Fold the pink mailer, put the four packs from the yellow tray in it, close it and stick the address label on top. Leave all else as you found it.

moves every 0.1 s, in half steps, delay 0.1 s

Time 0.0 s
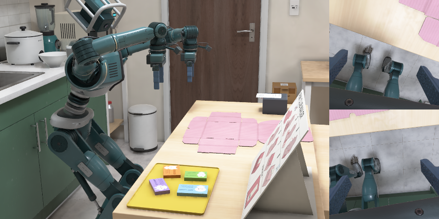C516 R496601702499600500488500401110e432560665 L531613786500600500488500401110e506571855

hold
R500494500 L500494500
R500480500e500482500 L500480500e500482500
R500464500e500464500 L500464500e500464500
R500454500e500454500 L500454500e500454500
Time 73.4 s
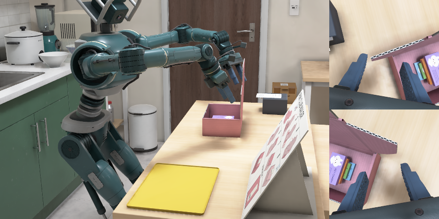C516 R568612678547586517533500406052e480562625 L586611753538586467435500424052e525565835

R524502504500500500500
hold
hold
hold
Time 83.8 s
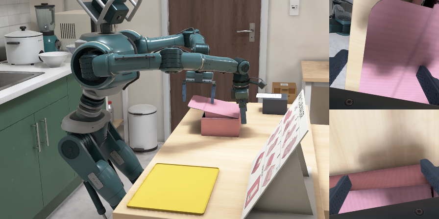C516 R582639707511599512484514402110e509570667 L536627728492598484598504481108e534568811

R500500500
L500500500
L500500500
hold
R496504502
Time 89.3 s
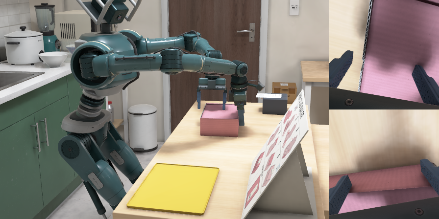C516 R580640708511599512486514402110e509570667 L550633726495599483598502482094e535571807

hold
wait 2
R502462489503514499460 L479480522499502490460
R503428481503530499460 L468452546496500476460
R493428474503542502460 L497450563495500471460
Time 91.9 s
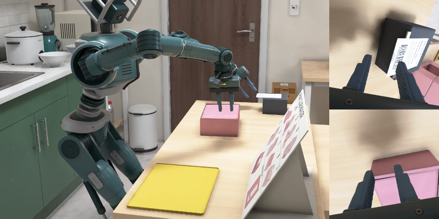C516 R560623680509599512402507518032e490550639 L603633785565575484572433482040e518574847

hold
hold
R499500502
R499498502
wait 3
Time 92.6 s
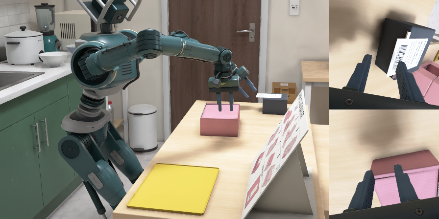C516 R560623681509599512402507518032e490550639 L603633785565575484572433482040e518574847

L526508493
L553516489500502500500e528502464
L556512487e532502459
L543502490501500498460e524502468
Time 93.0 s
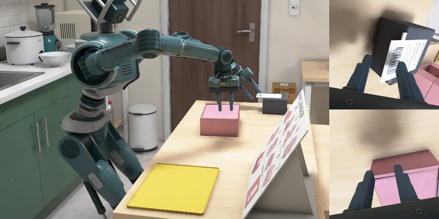C516 R560623681509599512402507518032e490550639 L612635783564575484573434481040e522574840

L522492495e511498483
L506486499
L497482501
L500478500
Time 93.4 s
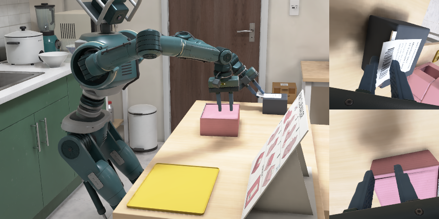C516 R560623681509599512402507518032e490550639 L614632782565574484572433481010e523574839

L499484502
L494488501
L496492502
hold
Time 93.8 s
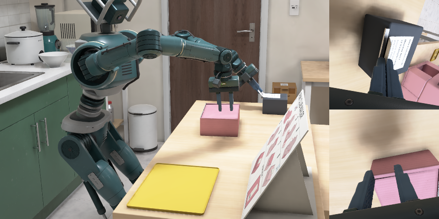C516 R560623681509599512402507518032e490550639 L614630783565574484572433481000e523572840

hold
hold
L507456497
L512414496
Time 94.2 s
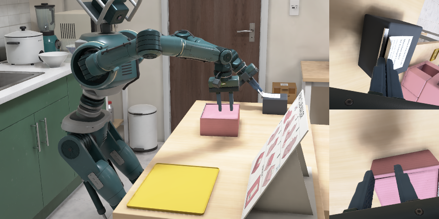C516 R560623681509599512402507518032e490550639 L614627783565574484572433481000e523571839

L518396495
L518406490
L492438464
L459470438500498500500e503474488
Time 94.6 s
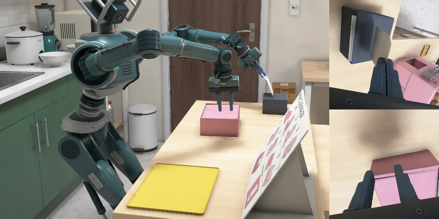C516 R560623681509599512402507518032e490550639 L616608779565575484572433481000e524565837

L439486425e503476488
L436492422500498500500e506480483
L435498420500498500500
L435502420500498500500
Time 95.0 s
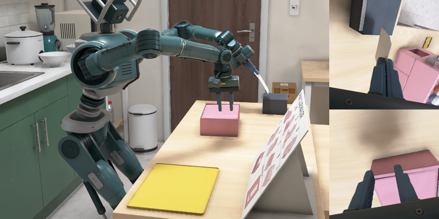C516 R560623681509599512402507518032e490550639 L602606763565574485572433483000e525560833

L434502421500498500500
L434502421
L435504420499498502500
L437506421499496502500e518484443
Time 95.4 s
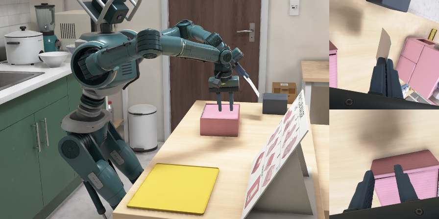C516 R560623681509599512402507518032e490550639 L588606746566574486572433484000e529558824

L436506422
L434504421500498500500
L434502421500498500500
L434504421
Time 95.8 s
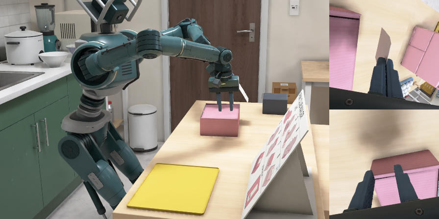C516 R560623681509599512402507518032e490550639 L574607729566574487573433486000e532556810

L435504420500498500500
L441504426
L463502454
L485500486
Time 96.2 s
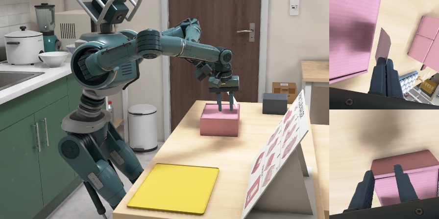C516 R560623680509599512402507518032e490550639 L562607715566574488573433486000e533555795

hold
L502500501
R499502504 L500504500
R501506524501498503500e511496517 L497520501500498500500
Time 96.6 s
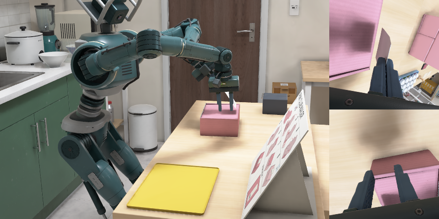C516 R560623681509599512402507518032e490550639 L562608715566574488573433486000e533555795

R502512549499498504500e523498531 L493536503
R505516558500498507500e529504540 L482538505
R507518559502500508500 L471530505
R507516555501500506500 L466532504
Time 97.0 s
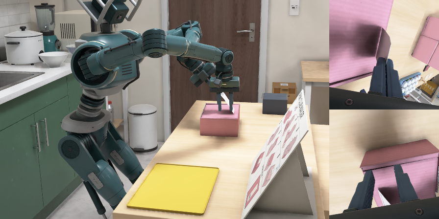C516 R561626692505599513401502517032e497551647 L558615716566574489573433487000e533558794

R508514553501500506500 L468540505
R508510553503500507500 L473546504e502514489
R509508556502500508500 L479546503
R508510560500500507500 L487544501
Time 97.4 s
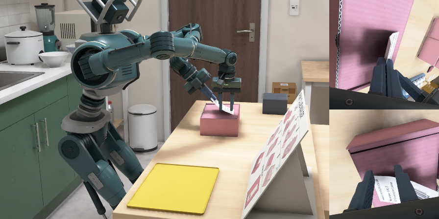C516 R563628704500599514401497517032e502555656 L552624717566574489573433487000e534561792

R506516564500500507500 L493538500
R502524549 L497524501
R499528528 L499508502500500500514
R498524511 L500500500
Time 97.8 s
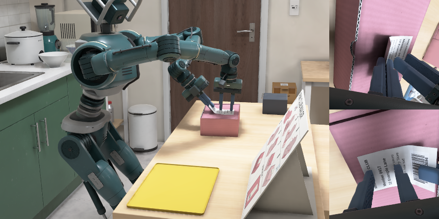C516 R564633714496599514402494517032e506559664 L551629717566574489573433487000e534564791

R501518503
hold
hold
hold
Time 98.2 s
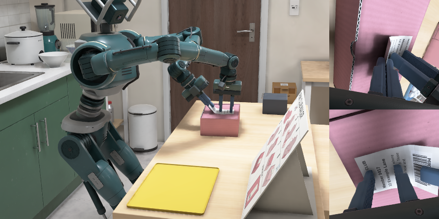C516 R564634714497599514402495517031e507559664 L551629717566574489573433487005e534564791

hold
hold
hold
R500514500499500490500 L484498502
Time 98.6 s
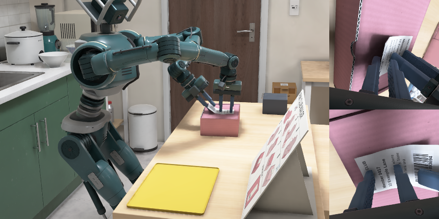C516 R564634714497599514402495517031e507559664 L551629717566574488573433487014e534564791

R500514500499500480500 L470494506
R499514502498500484500 L452486507
R499510502 L444476513
R494498501499500497500e495486497 L448460533
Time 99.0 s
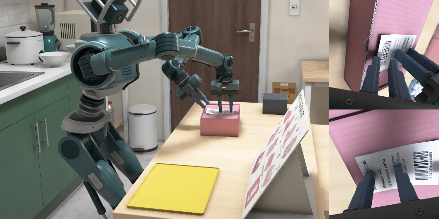C516 R564634714507599512402505517032e505556662 L541626719566574488573433487014e534562791

R489484502501500496500e490474493 L463448553
R475482505 L483452558
R461492505 L499468557502498501500
R456500505 L508476553
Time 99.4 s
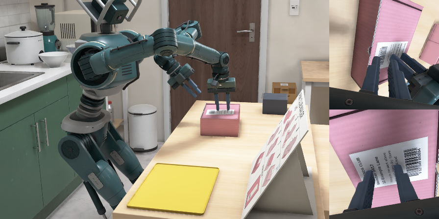C516 R559632715509599512402507517032e503551660 L537616730566574489573433487014e533556801

R458504506 L512478555
R471514505 L520478572
R489524502 L530478589500500500516e465492616
R497520501 L536482591e456498619
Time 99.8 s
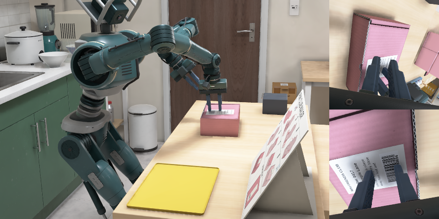C516 R553634716509599513402507517032e501549658 L541612745566574489573433487019e529555821

L533488577e456506600
R499510502500498500500 L521496545
L509500515
hold
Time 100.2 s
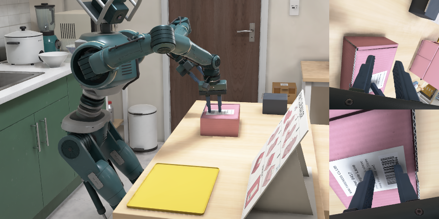C516 R553634716509599512402507517032e501549658 L546610756566574489573433487030e523556835

R500510500500500500500
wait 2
R494470491
R486434477
R477426451
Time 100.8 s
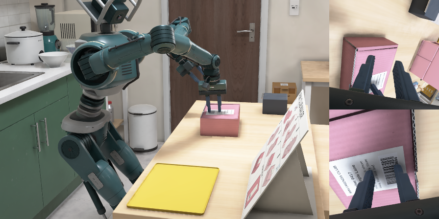C516 R552630715509599512402507517032e499546655 L546610756566574489573433487030e523556835

R465446429e449464436
R463458418e442470431
R462458416 L500500500
R460458414
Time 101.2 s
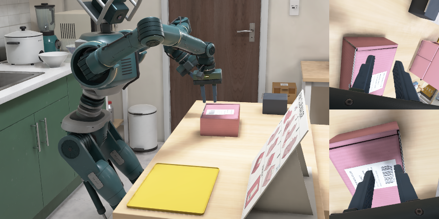C516 R545618700509599513402507517032e486540641 L546610756566574489573433487030e523556835

R463462421
R477476451
R492492483
hold
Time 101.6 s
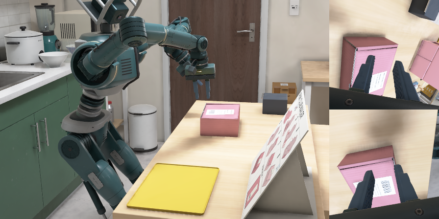C516 R538611687509599513402507517032e477539632 L546610756566574489573433487030e523556835

hold
R524518525499500504500
R550536552501500510500
R562546567501500513500
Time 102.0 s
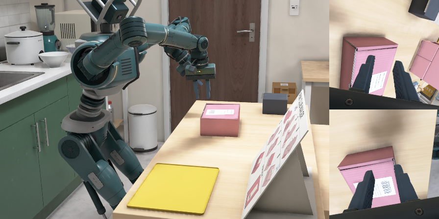C516 R541614691507599513402505517032e485541638 L546610756566574489573433487030e523555834

R560544565502502511500e572532573
R558542564502502511500e565538576
R558542564502500511500e562546581
R551548569502500511500e555552581
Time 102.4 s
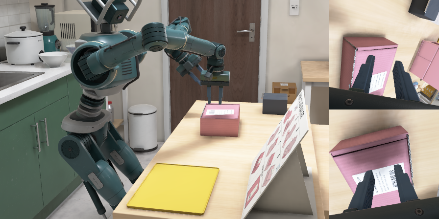C516 R555623704498599514402495517032e500550654 L546610756566574489573433487030e523556835

R537550567503500509500e543550576
R519540544e528536549
R506530516
R502520501
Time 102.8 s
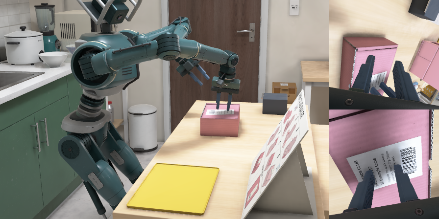C516 R561633715492598515402489517032e506558665 L546610756566574489573433487030e523556835

R501514498
R501514498
hold
hold
hold
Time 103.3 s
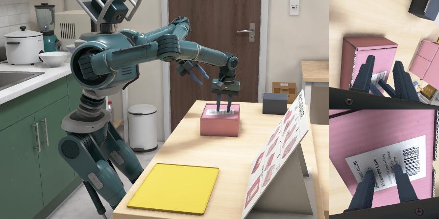C516 R561633715493599515402491517031e506558665 L546610756566574489573433487030e523556835

hold
R494476491498500496500
R485442479497500491500
R469432456500500488500
R454450434499500490500
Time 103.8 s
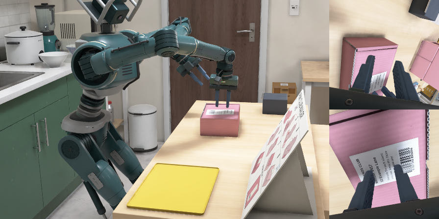C516 R558624711499599514402496517032e501550658 L546610756566574489573433487030e523556835

R450464422498500492500
R449466424499500494500e438462424
R448464426499500494500e433468427
R448464423498500492500e429476430
